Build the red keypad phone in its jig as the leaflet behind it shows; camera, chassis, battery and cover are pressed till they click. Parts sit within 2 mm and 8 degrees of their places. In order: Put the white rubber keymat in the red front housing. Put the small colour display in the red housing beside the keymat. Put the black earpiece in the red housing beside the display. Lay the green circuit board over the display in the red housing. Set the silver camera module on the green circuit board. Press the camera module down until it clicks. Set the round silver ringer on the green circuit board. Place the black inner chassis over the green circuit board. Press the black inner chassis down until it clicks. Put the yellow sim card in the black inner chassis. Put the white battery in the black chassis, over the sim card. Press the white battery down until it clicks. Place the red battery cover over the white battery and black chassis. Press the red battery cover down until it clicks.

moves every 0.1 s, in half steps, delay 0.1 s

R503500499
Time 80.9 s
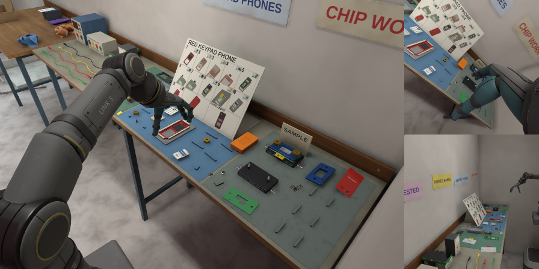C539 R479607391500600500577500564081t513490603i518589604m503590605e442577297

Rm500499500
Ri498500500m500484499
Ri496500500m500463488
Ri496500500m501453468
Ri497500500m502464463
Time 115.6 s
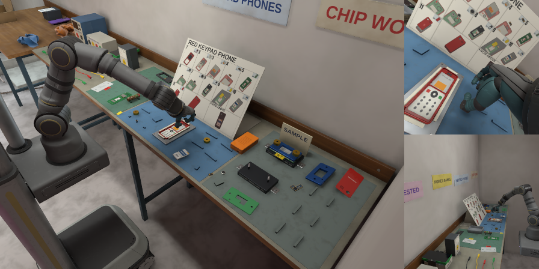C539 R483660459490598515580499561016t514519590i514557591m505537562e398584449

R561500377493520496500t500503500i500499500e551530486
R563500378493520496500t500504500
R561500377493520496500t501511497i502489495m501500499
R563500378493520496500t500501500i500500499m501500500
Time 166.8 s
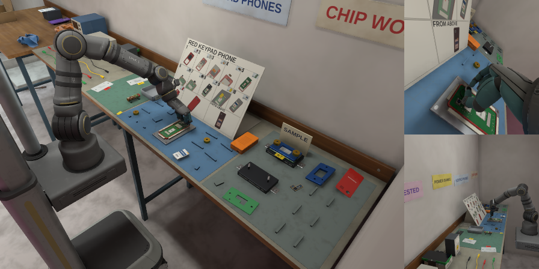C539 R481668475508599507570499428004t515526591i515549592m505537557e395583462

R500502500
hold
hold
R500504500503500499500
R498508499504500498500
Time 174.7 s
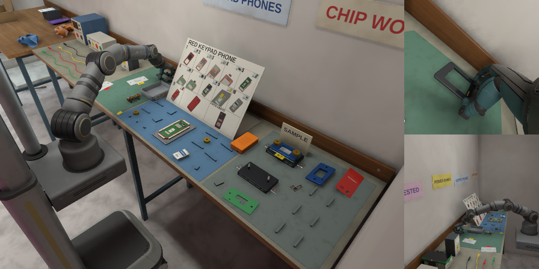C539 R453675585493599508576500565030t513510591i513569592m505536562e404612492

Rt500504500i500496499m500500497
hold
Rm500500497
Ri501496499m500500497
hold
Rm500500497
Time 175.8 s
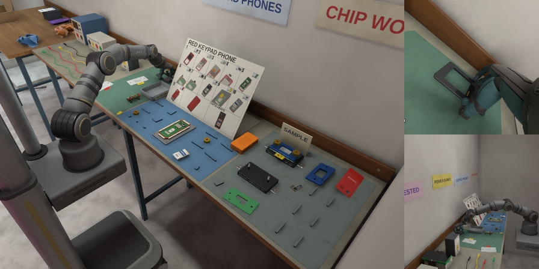C539 R453675585493599508576500564030t513510592i513569592m506537555e404612492

R490440493500494500500t500505499i500495499m500501499
R470440480499472502500
R449448465501448503500
R428462454501430503500
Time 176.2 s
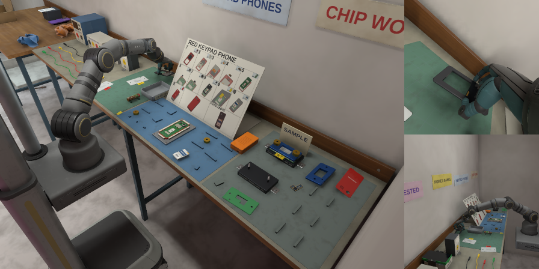C539 R451667584493599508574500567030t513510592i513569592m506537553e404608490

R416472446502422501500
R410478444502418501500
R410480444502418501500
R410482444501418503500
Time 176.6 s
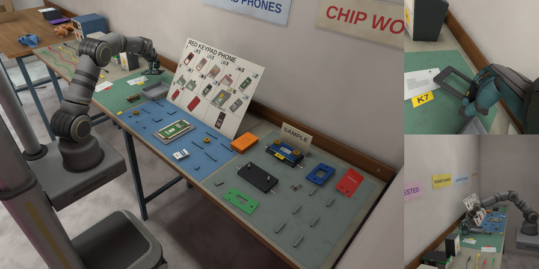C539 R436662575489599504535500594030t513510592i513569592m506538553e407595478

R410482444501418503500
R410484444499418504500
R412482445499418504500
R412484445498420503500
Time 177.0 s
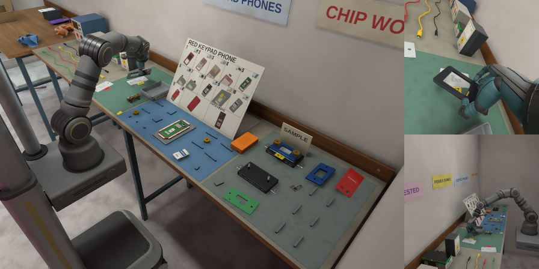C539 R421659566488599499489500599030t513510592i513569592m506538553e411591469

R413482446499422502500
R420486451498428503500
R428486456499436504500
R442490464499446504500
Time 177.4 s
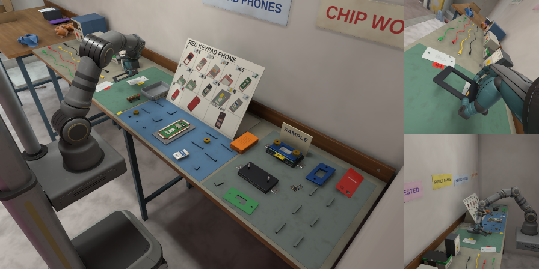C539 R406657557490599493449500586030t513510592i513569592m506538553e413589465

R456492473499458502500
R473494482499474502500
hold
hold
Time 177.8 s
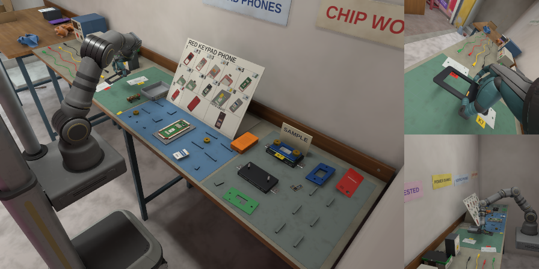C539 R399656553490599491431500572030t513510592i513569592m506538553e414590466

hold
hold
B500498500
B501492500
B501482500
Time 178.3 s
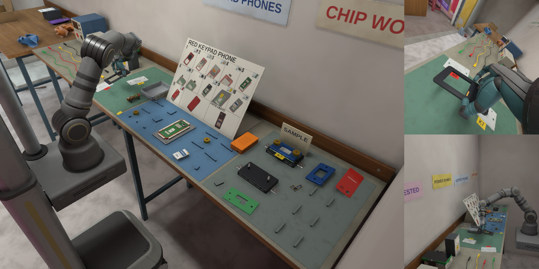C539 R399655553490599490430500571030t513510592i513569592m506538553e414590466

B502471500
B502461500
B503453500
B503446500
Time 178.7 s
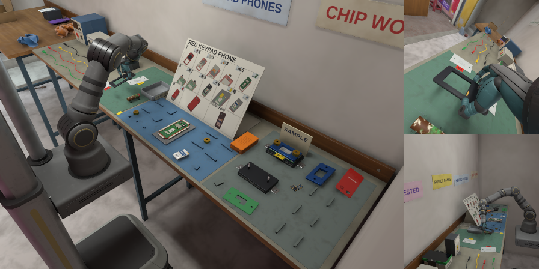C539 R408655544490599490430500572030t513510592i513569592m506538553e422590458

B504439500
B504434500
B505430500
B504428500
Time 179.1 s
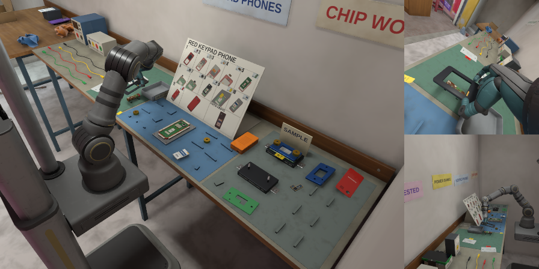C539 R427655527490599490430500572030t513510592i513569592m506538553e439590442

B504427500
B504427499
B505429499
B505432500
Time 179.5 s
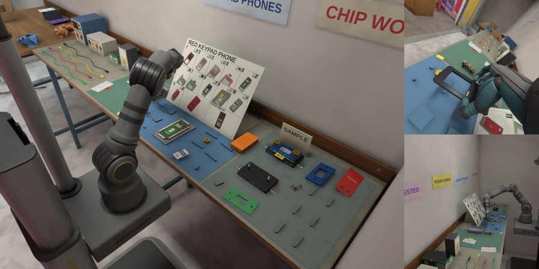C539 R449655507490599490430500572030t513510592i513569592m506538553e461590422

B504437500
B503443500
B503451500
B503459500
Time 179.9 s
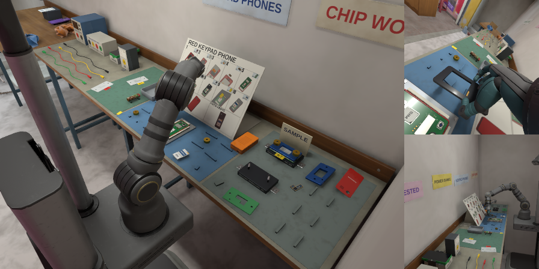C539 R468655490490599491430500572030t513510592i513569592m506538553e481590404

B502468500
B501478500
B501488500
hold
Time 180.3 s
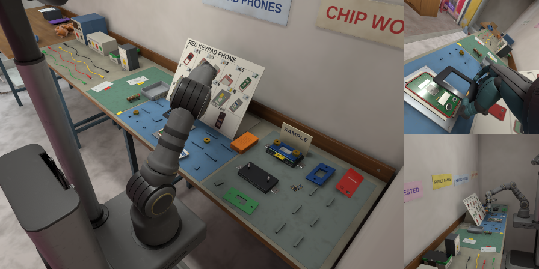C539 R477655481490599491430500572030t513510592i513569592m506538553e491590395

hold
hold
hold
hold
R498508492498500503500
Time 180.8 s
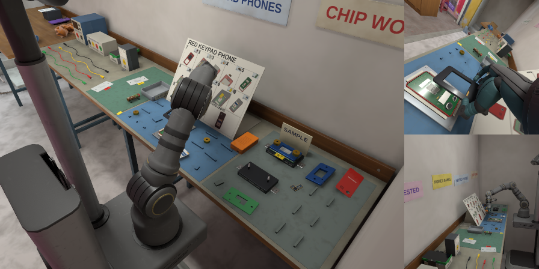C539 R477655481490599490430500572030t513510592i513569592m506538553e492590394

R495520482494498508500
R490534472488498514500
R489544463485496519500
R487548462482496519500
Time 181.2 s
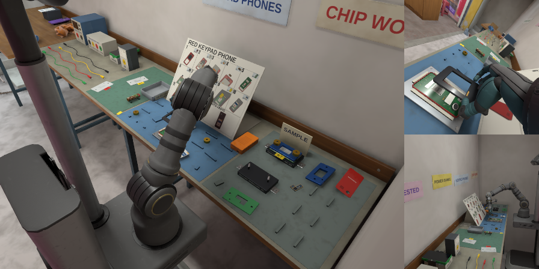C539 R476658479486598488430499571030t513510592i513569592m506538553e493590394

R489544463485496519500
R490534472489498512500
R493526478493500507500
R496514488
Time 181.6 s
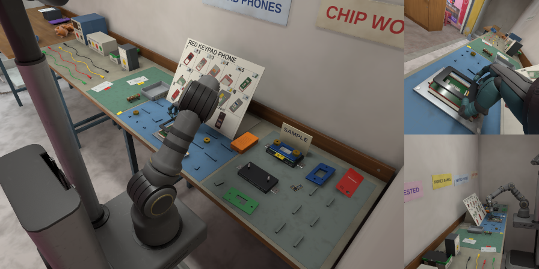C539 R473666473476595479429498570030t513510592i513569592m506538553e496593395

R498508492499500502500
hold
hold
hold
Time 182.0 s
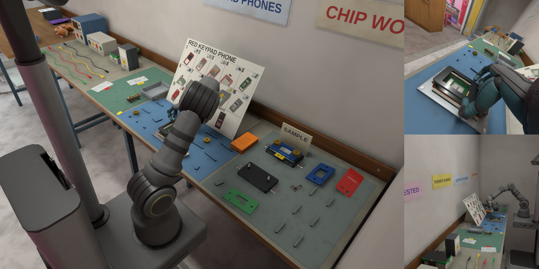C539 R472668471475594478429498570030t513510592i513569592m506538553e497593395

R500504500501502498500
R501508498501502496500
R501514498
R503514499
R502514501501502498500
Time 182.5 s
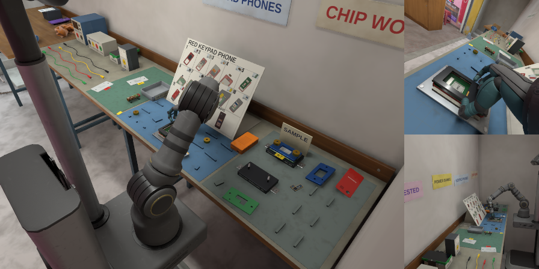C539 R472669471477595478429499571030t513510592i513569592m506538553e496593395

R502510501
hold
R501502498
hold
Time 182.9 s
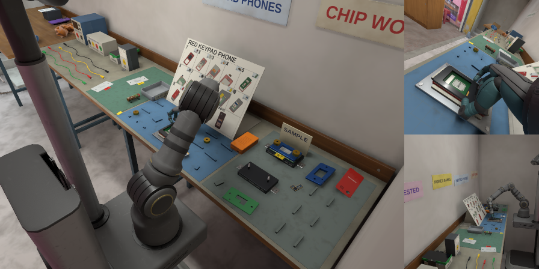C539 R473671472477595479430499571031t513510592i513569592m506538553e497593395

hold
hold
Rt500503499i501498500
Rt500500501i500499500
Rt501499501i500501500
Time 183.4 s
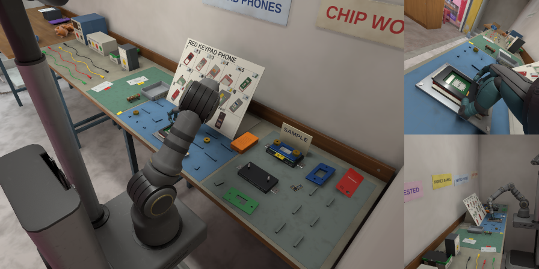C539 R473671472477595479430499571031t513510592i513569592m506538553e497593395

Rt501498502i499502501
Rt500497503i500503502
hold
Rt499499501i500502502m500499502
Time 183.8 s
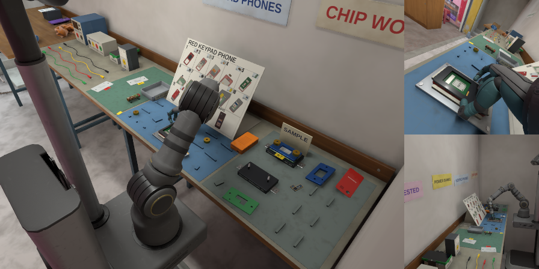C539 R473671472477595479430499571033t514508593i513571593m506538553e497593395

Rm500500505
R501496498t500500499m500499506
R501490498t500499499m500500505
R502480501m500500504
R503472502m500500503
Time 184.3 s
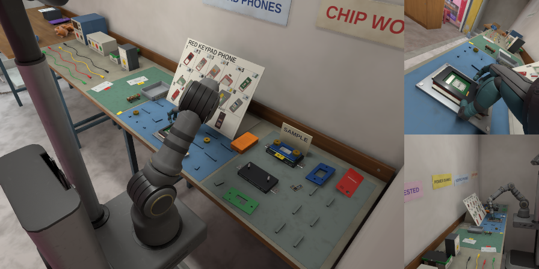C539 R473671472477595479430499571035t513507594i513573595m506537558e496593395

R507470504
R508474506
R507482504
R505490503
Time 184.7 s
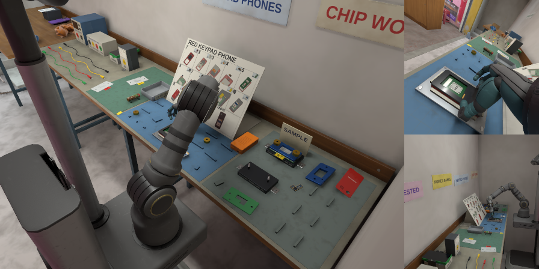C539 R473666472477595479430499571036t513506594i513573595m506537562e496592394

hold
hold
hold
Rt504502501i500502501m500500501
Rt523514504i501515502m499499513
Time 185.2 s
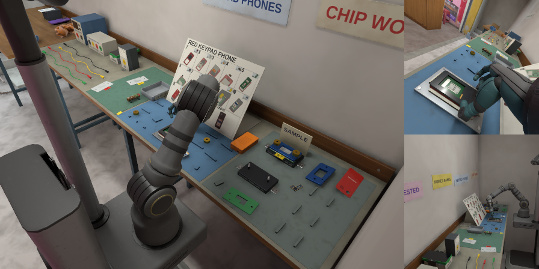C539 R474665473477595479430499571036t513506594i513573595m506537562e495592394

Rt541533497i503531498m498524538
Rt543552483i505537491m498568537
Rt522561470i508530487m499586513
Rt495553469i507516490m500567490
